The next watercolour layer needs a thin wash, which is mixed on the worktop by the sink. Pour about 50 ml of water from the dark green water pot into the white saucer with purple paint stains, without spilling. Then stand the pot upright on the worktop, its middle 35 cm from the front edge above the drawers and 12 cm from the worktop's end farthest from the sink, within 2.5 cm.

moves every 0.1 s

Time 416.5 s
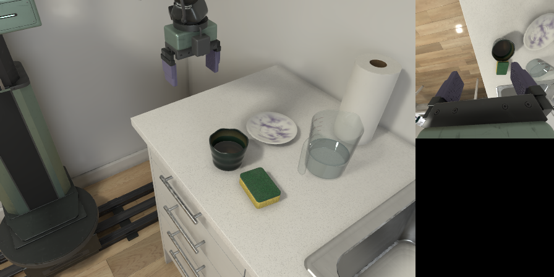C542 R491600413500600500584500555094e467552421

hold
B500505500
B500518500
B500534500
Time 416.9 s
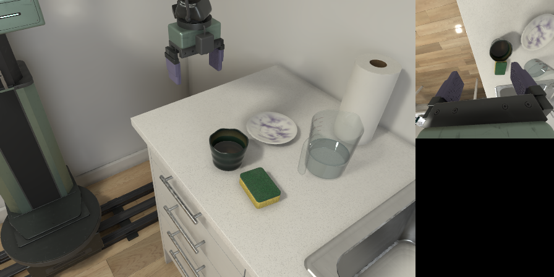C542 R494600415500600500584500555094e470552423

B500545500
B500547500
B500541499
B500528499
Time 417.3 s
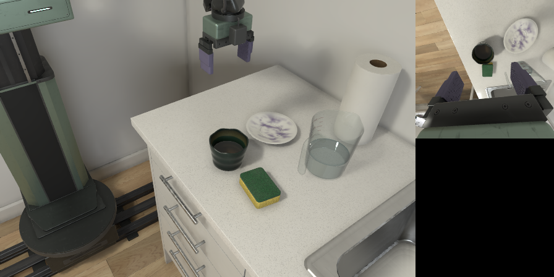C542 R511601426500600500584500555094e486552434

B500512500
hold
hold
hold
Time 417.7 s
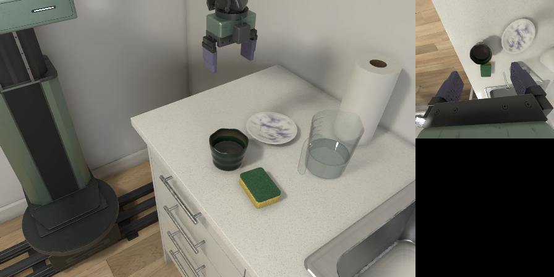C542 R512600427500600500584500555094e488552435

hold
hold
hold
R500500500501501499500
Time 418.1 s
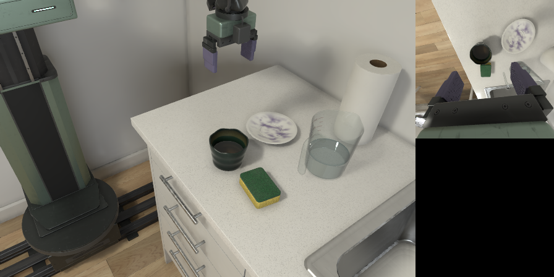C542 R512600427500600500584500555094e488552435

R499500501502502498500
R498500501503505497500
R498499501505507496500
R498499502507509494500
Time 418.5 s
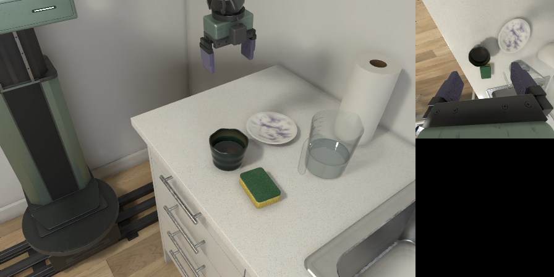C542 R511600427506600506588492547094e486552434

R498498503508511492500
R498497503509512492500
R498496502510512492500
R498495502510512493500
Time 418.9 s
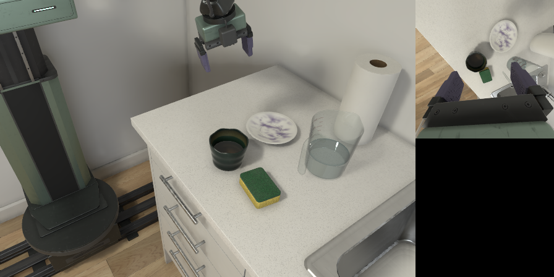C542 R510599428520596518593476528094e479552430

R497494502510512493500
R497493502510512493500
R498493501510512494500
R498492501510512494500
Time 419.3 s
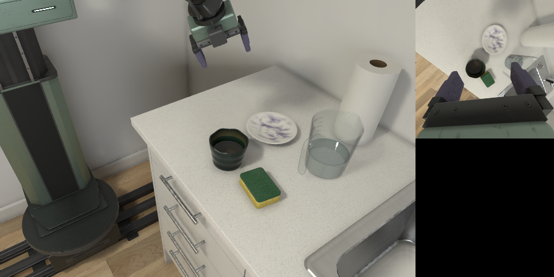C542 R509596429533590527593464505094e471552427

R498491500511512494500
R497490500511512494500
R498490500511512494500
R498489499511512494500
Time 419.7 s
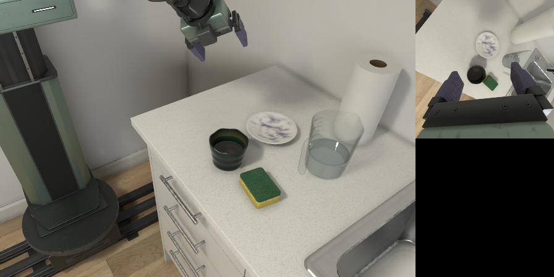C542 R508591429547581534588457481094e464552425

R497489498511512494500
R497488498511511495500
R497488498512511495500
R497487497512512495500
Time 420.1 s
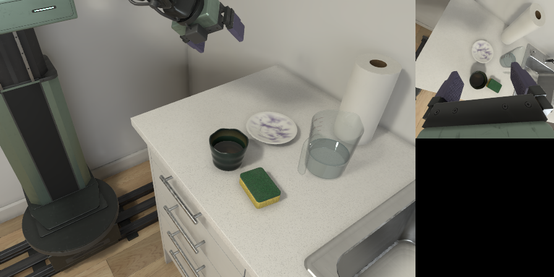C542 R507586428560571538579455458094e457552422

R496487497512511495500
R496486496512511495500
R496486495512511495500
R495486495512511495500
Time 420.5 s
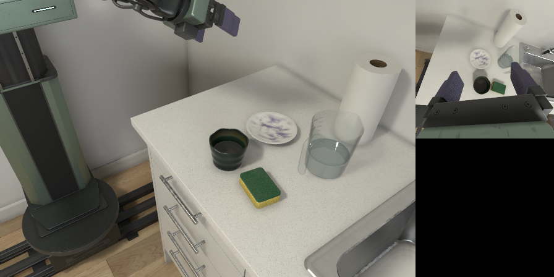C542 R505580426571559539567460437094e450552421

R495485495513510495500
R495485494513510495500
R494485493513510495500
R494485494513510495500
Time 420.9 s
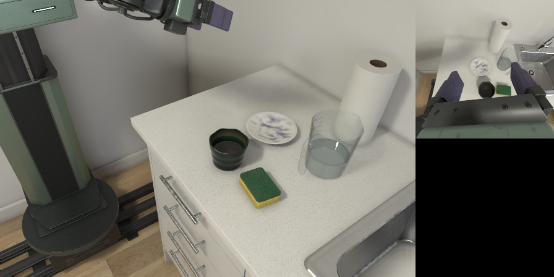C542 R503575424580547537555468423094e443552420

R494486493513510496500
R494487493512509496500
R494489494510507496500
R495491495508505497500
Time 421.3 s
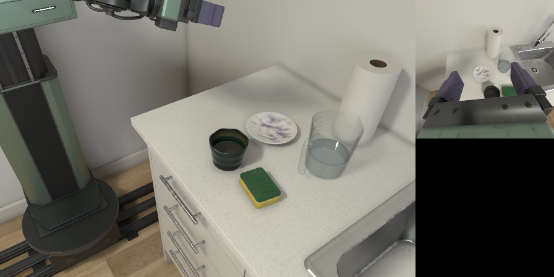C542 R500568421588534533541482411094e437552419

R497493496506504498500
R498495497504503498500
R498497499502502499500
hold
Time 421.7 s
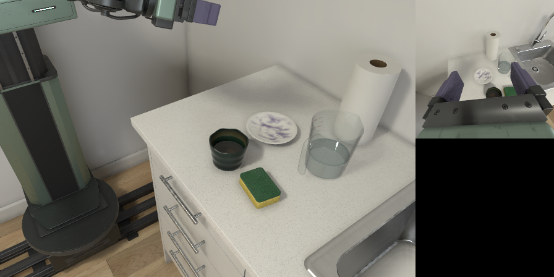C542 R499567420590531531537486408094e435552419

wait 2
R500501500
R500504500e500504499
R500508500e500509499
R501513500e500514500
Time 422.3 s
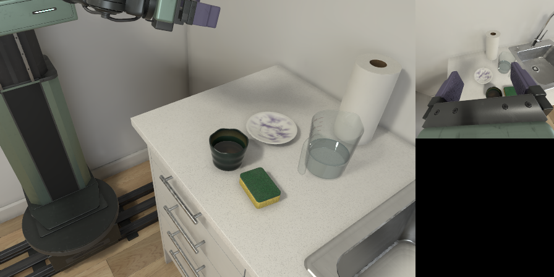C542 R499568420590531531537486408094e435553419

R500518500e500518500
R500522500e500521500
R500525500e501522500
R500528500e501522500
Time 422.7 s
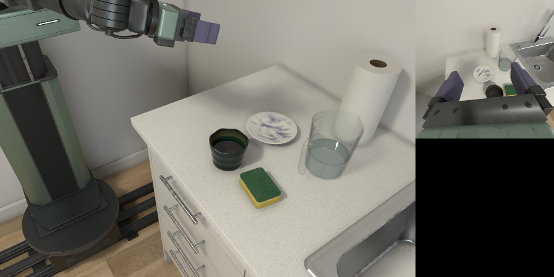C542 R499578420590531531537486408094e435562419

R500527500e501521500
R500526500e501521500
R500524500501500498500e500521500
R500524500e500521500
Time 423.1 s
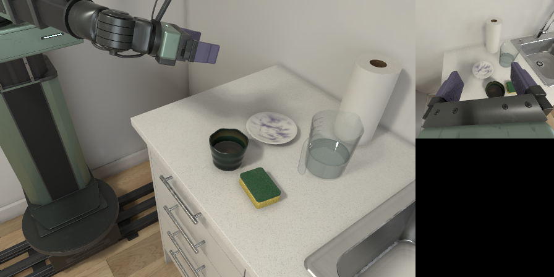C542 R499588420589532531537486408094e435572419

R500524500e500521500
R500524500e500521500
R500526500e500521500
R500526500e500521500
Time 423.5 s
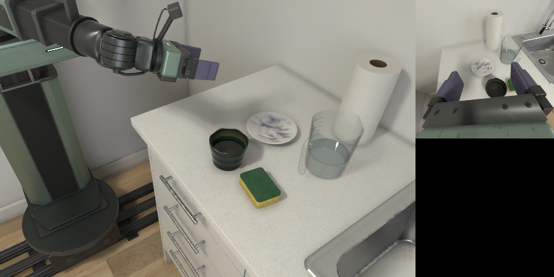C542 R499598420589532531537486408094e435582419

R500525500e500521500
R500525500e500521500
R500525500e500521500
R500524500e500521500
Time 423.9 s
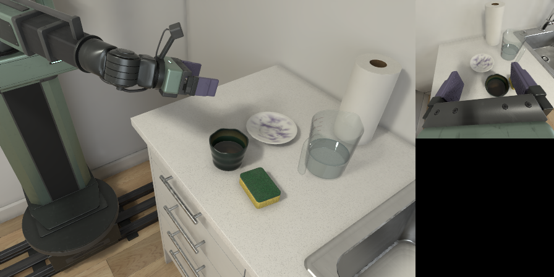C542 R499608420589533531537486408094e435592419

R500525500e500521500
R500524499e500521500
R500524500e500521500
R500525500e500521500
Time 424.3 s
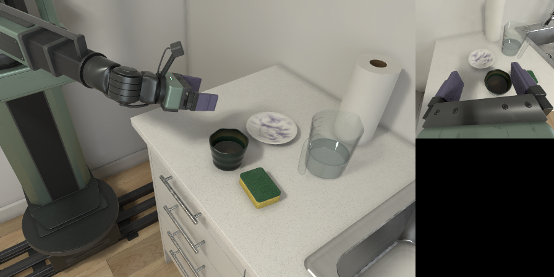C542 R499618419589532531537486408094e435602419

R500525500e500521500
R500524500e500521500
R500524500e500521500
R500521500e500521500
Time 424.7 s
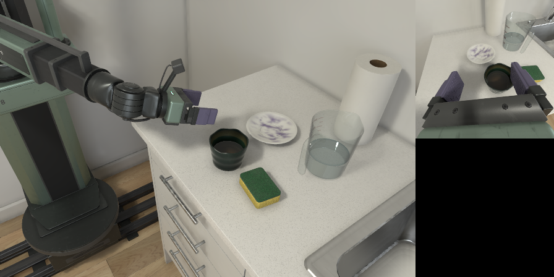C542 R499628420589532531537486408094e435612419

R500517500e499520500
R500512500e499514500
R500507500e500507500
hold
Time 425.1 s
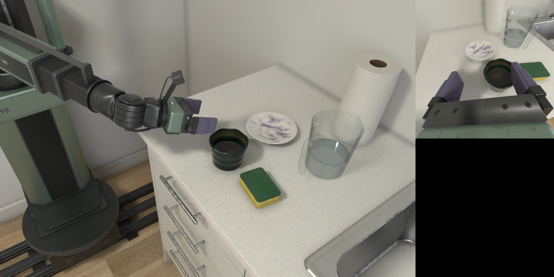C542 R499634420590531532537486408094e435619419

hold
R504502501499500502492
R508506503499501504500
R515513506497501508500
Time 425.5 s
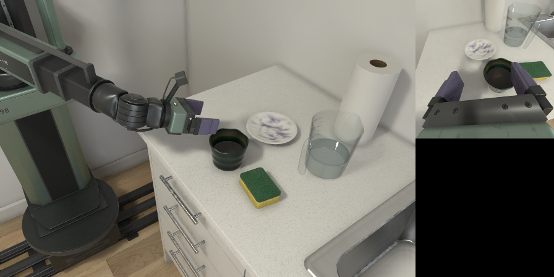C542 R501635420589533531537486408089e437619420

R521518507495502511492
R522521507495502512500
R518521507495502513492
R513519505495502512500
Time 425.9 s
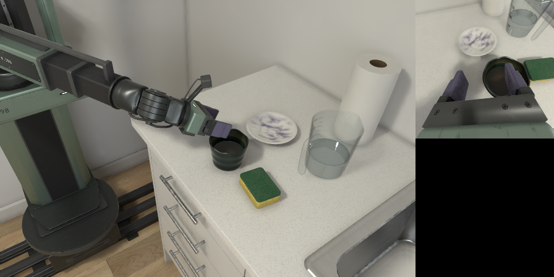C542 R510643423582551525537486408073e448619424

R509515504496502510492
R505512502497501508500
R503509501498501507492
R501506500498501504500
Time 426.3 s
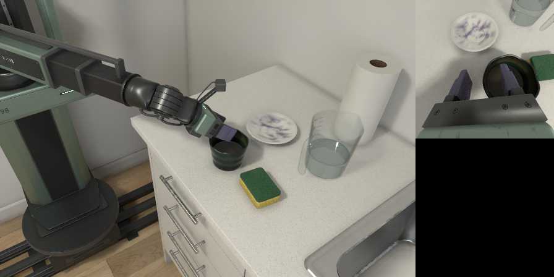C542 R513649424576562521537487408057e454619426

R500504500499500503492
hold
R500500500500500500497
hold
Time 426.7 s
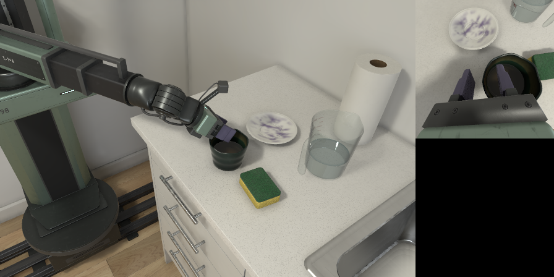C542 R513650424574564520537487408046e455619427

R500500500500500500492
hold
R500500500500500500492
hold
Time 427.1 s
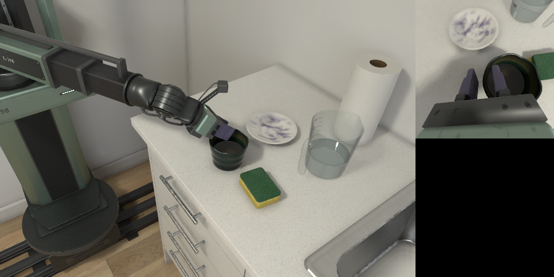C542 R513650424574564520537487408030e455619427

R500500500500500500492
hold
R500500500500500500492
hold
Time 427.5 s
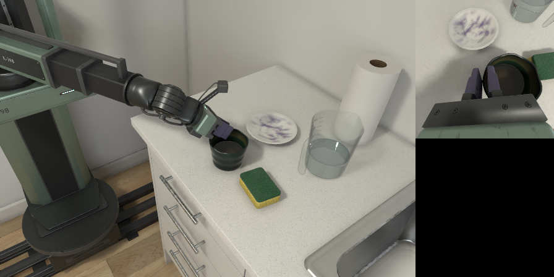C542 R513650424574564520537487408015e455619427

R500500500500500500494
hold
R500500500500500500497
hold
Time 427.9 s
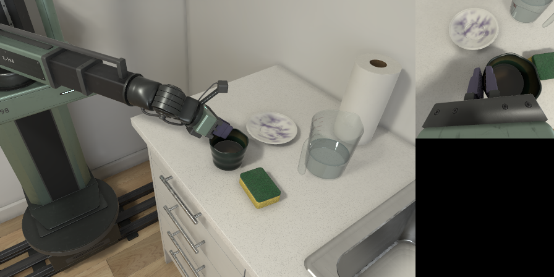C542 R513650424574564520537487408009e455619427

R500500500499500500497
R500500500499500500497
R500500500500500500497
R500500499500500500497
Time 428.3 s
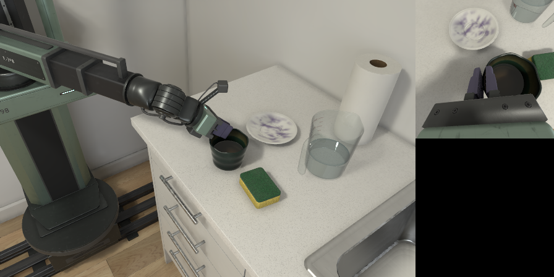C542 R513650424574564520537486408009e455619427

R500500500500500500497
R500498500500500500497
R500492500500500500497e500492500
R500484500499500500497e500484500
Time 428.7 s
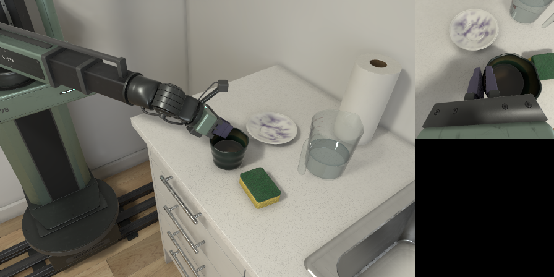C542 R513649424574564521537487408009e455617426

R499477500499500500497e499479500
R499471500500500500497e497478500
R500472500500500500497e498478499
R500474500499500501497e499479500
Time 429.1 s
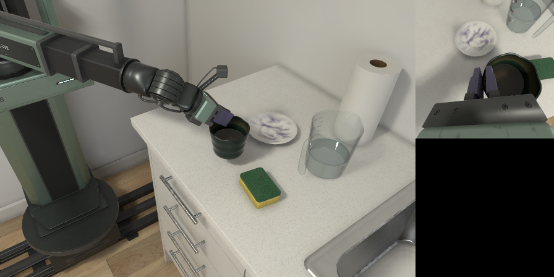C542 R512639424575563521537487408009e454608426

R500475500499500502497e499479500
R500477500499500502497e500479500
R500482500499500502497e502480500
R500491500499500501497
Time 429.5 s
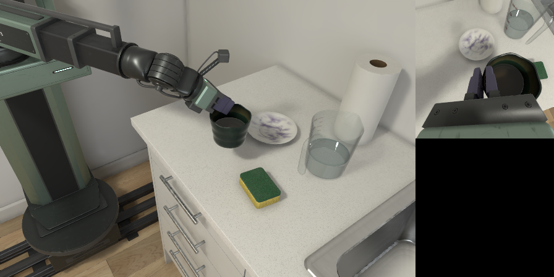C542 R513629424574564520537486408009e455598427

R500498500500500500497
R500501500500500500497
R499500500499500500497
R499500500499500500497
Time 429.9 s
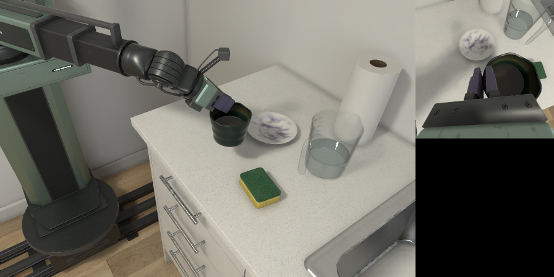C542 R513629424574564520537486408009e454597427

R500500500500500500497
R503500504501500501497
R506502509501501502497
R512504518501501504500
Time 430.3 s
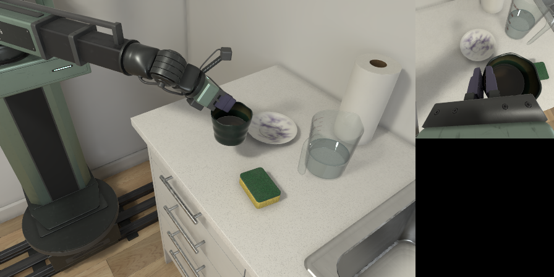C542 R514629426573565520536488408009e456597428

R517506527501501506497
R522508532502502508497
R525509535503502509497
R526510536503502511497
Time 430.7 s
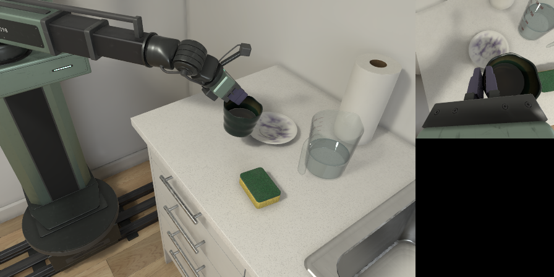C542 R523633440566572521535496406009e468597439

R526511535503502512497
R526510532504502512497
R525510529505502512497
R521509520504501512497
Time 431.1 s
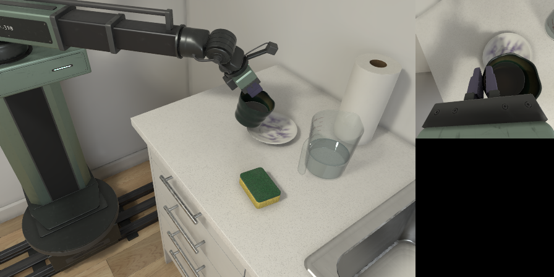C542 R535637454552582524531508405009e486597449

R516508510504501512497
R512507502505500512497
R509506499505500512497
R508505497504500511497
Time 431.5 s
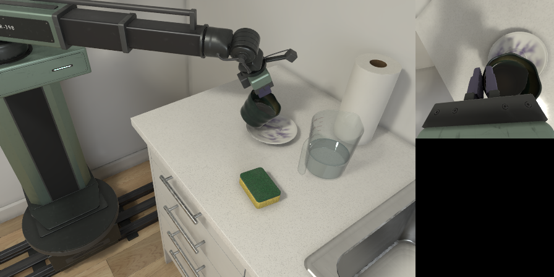C542 R541640457536588530528521406009e499597448

R507504497503500510497
R506503497503499508497
R505502498502499506497
R504501498502500506497
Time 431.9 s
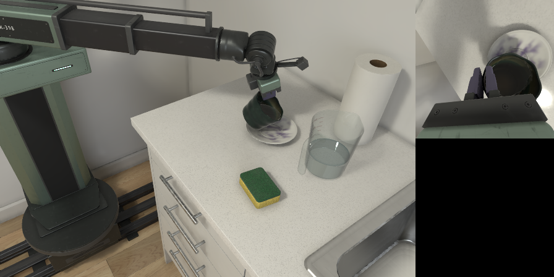C542 R544642455524591535525529408009e508597445

R503500498502500505497
R503500498501500504497
R503500499501500504497
R503500499501500504497
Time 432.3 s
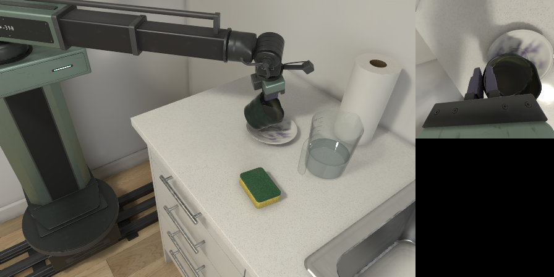C542 R545642455517591537523533408009e513597443

R503500499501500504497
R502500499501500503497
R502500499501500503497
R501499499500500502497
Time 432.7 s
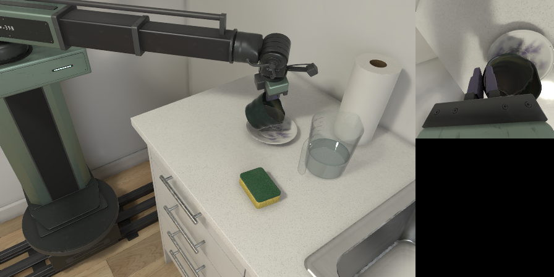C542 R546642455513591539521536409009e516597442

R501500499500500501497
R500500500500500501497
R501500500500500501497
R501500500500500501497
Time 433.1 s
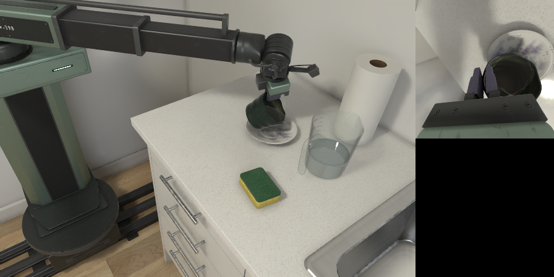C542 R547642454511591539520537409009e517597442

R500500499500500501497
R500500499500500501497
R501499500500500501497
R501499500500500501497
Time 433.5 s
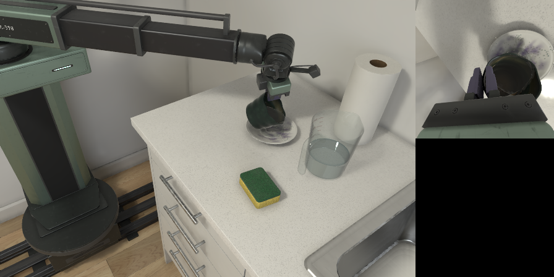C542 R547642454510591540520537409009e518597441

R501500499500500501497
R500500499500500501497
R500500500500500501497
R501500500500500501497
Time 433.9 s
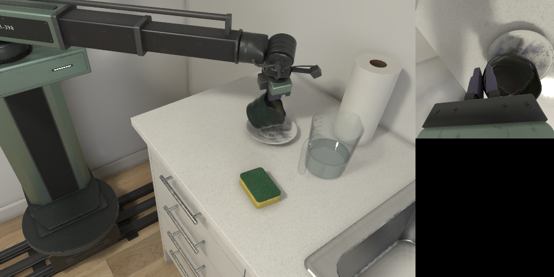C542 R547642454509591540519538409009e519597441

R501500500501500501497
R500500500501500501497
R500500499500500501497
R501500499500500501497
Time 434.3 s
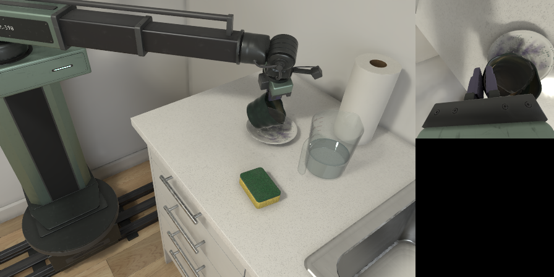C542 R547642454507591541519539410009e520597441

R501500500500500502497
R501500500500500502497
R501500500500500501497
R500500499500500501497
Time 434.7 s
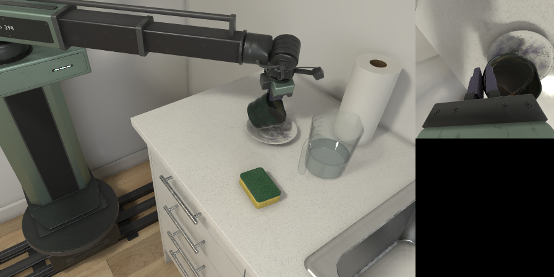C542 R548642454506591541518540410009e521597440

R500500499500500501497
R501500500500500501497
R501499500501500501497
R501499500501500501497
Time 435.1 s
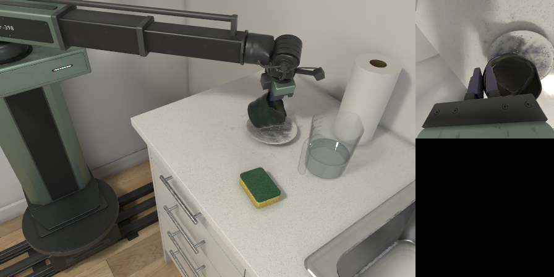C542 R548641454504591542517541410009e522597440

R500500499500500501497
R497501501498500497497
R494501502497500492497
R491500503496500488497
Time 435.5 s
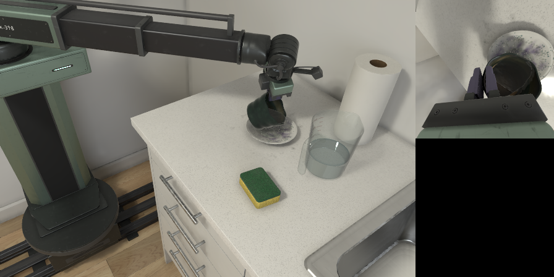C542 R547642454509591540519538410009e519597441

R489500504494500486497
R488499505493500485497
R487497505494500484497
R488495504494500484497
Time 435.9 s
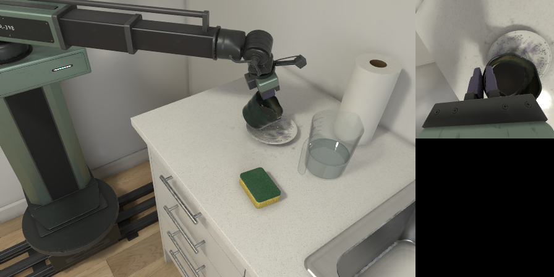C542 R542641456530590532527524407009e503597447

R488494504494500485497
R490494504495500488497
R493494503497500491497
R496496501498500494500
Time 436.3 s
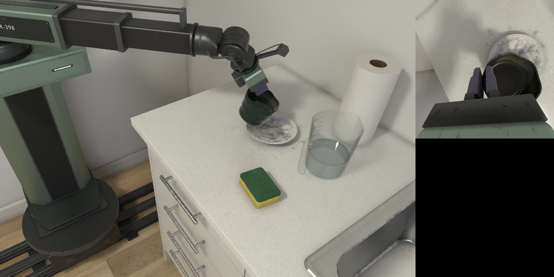C542 R538638458547584526531512406009e491597451

hold
hold
hold
R498499507499499498500
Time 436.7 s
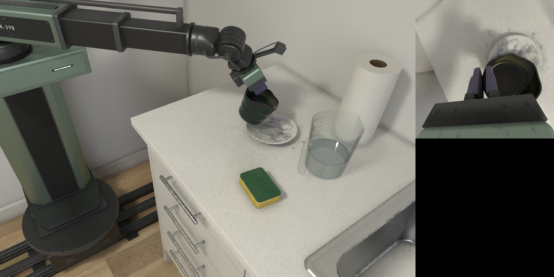C542 R538638458549584525531510405009e490597451

R495497516498498496500
R490494530498496492500
R487491541497494489500
R486489546496493488500
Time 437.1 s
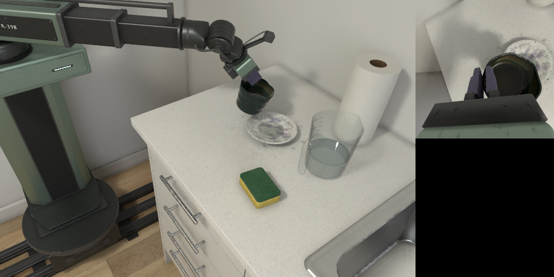C542 R535636467555580525536505407009e482597462

R486489546497493487500
R486488545497492487500
R487487542498493488500
R491490531499495491500
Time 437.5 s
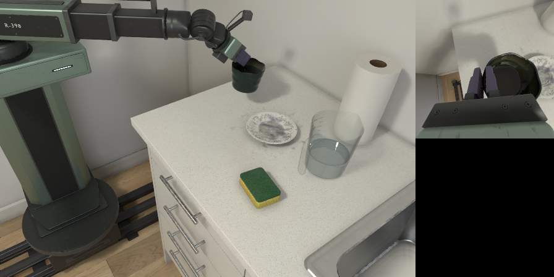C542 R528630490568567529547491412009e470597478

R494493518499496494500
R497496508499498497497
R499498502500500499497
R500500500500500500497
